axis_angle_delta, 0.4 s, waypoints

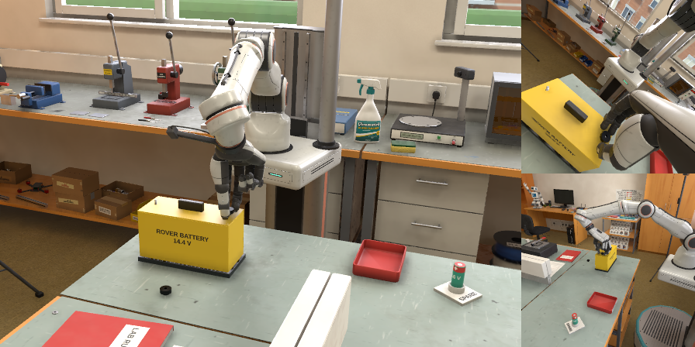R 604 217 158, 1 -2 -100, -94 -34 0, 27, tips 21 42 176, 34 91 178, 9 90 178, -14 58 92, -30 55 84. Base. Camera 1651 927 686, -81 -48 -33, -52 85 2

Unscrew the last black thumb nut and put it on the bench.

position: 0.0 -0.1 -0.1; rotation: 0.04 0.01 -1.00 27.4; gripper: 1.8; thumb: 0.0 0.4 0.0; index: 0.0 -0.6 -0.1; middle: 0.0 -0.4 0.0; ring: 0.0 0.0 0.2; little: 0.0 0.0 0.0
base: 0.0 0.0 0.0
